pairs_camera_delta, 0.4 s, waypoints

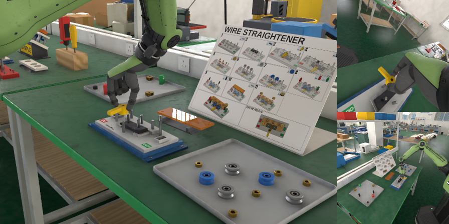R -118 -18 962, -2 94 33, -94 -13 30, 9, tips 15 30 124, 16 62 125, 7 45 62, -10 44 56. Base. Camera 423, 1 -94 -35

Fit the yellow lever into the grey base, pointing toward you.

position x=+0 y=+10 z=+6 rotation rx=-0.3 ry=+4.5 rz=+1.7 grip=-9 thumb thumb_x=+0 thumb_y=+16 thumb_z=-5 index index_x=+3 index_y=-17 index_z=-6 middle middle_x=+0 middle_y=+0 middle_z=+0 ring ring_x=+0 ring_y=+0 ring_z=+0
